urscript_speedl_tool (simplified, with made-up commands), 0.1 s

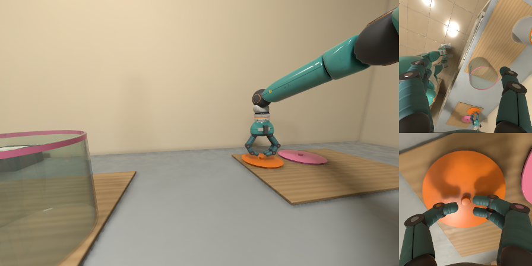R 261 192 535, 7 100 -2, 100 -7 -6, 24, tips 0 -21 130, 12 20 131, -12 20 131. L -380 -184 -18, 0 100 0, -51 -1 86, 126, tips 0 75 145, 12 -74 147, -12 -74 147. Base. Head -35 10. Camera 1086, 0 18 98, 100 0 0

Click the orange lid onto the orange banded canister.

right: speedl(in_tool([0.000, -0.001, 0.016, 0.00, 0.00, 0.00]), a=5)
right: rq_move(207)
right: set_thumb([0.000, 0.000, 0.000])
right: set_index([0.000, 0.000, 0.000])
right: set_middle([0.000, 0.000, 0.000])
left: speedl(in_tool([0.000, 0.000, 0.000, 0.00, 0.00, 0.00]), a=5)
left: rq_move(0)
left: set_thumb([0.000, 0.000, 0.000])
left: set_index([0.000, 0.000, 0.000])
left: set_middle([0.000, 0.000, 0.000])
set_base([0.000, 0.000, 0.00])
set_head([0.00, 0.00])
